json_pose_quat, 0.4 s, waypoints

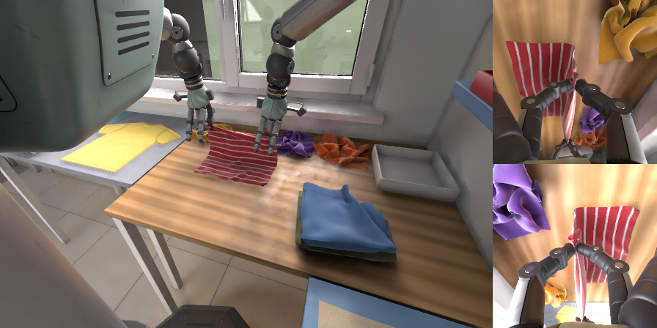R 516 -271 112, 7 9 -99, -96 29 -4, 0, tips 0 -8 144, 23 103 129, 0 9 146, -23 102 129. L 584 -45 129, 9 -14 -99, 95 -28 13, 0, tips 0 8 144, 23 -102 129, 0 -9 146, -23 -103 129. Base. Camera -160 -244 482, 81 8 -58, 6 -100 -5
{"right": {"position": [0.516, -0.271, 0.112], "rotation": [0.054, -0.596, 0.801, 0.013], "gripper": 0.000, "thumb": [0.000, -0.008, 0.144], "index": [0.023, 0.103, 0.129], "middle": [0.000, 0.009, 0.146], "ring": [-0.023, 0.102, 0.129]}, "left": {"position": [0.584, -0.045, 0.129], "rotation": [0.082, 0.800, 0.595, -0.005], "gripper": 0.000, "thumb": [0.000, 0.008, 0.144], "index": [0.023, -0.102, 0.129], "middle": [0.000, -0.009, 0.146], "ring": [-0.023, -0.103, 0.129]}, "base": [0.000, 0.000, 0.000]}

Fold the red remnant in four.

{"right": {"position": [0.523, -0.273, 0.090], "rotation": [0.025, -0.598, 0.800, 0.050], "thumb": [0.000, -0.004, 0.143], "middle": [0.000, 0.003, 0.143], "ring": [-0.023, 0.102, 0.130]}, "left": {"position": [0.591, -0.047, 0.107], "rotation": [0.076, 0.801, 0.594, -0.007], "thumb": [0.000, 0.005, 0.143], "middle": [0.000, -0.002, 0.143]}}
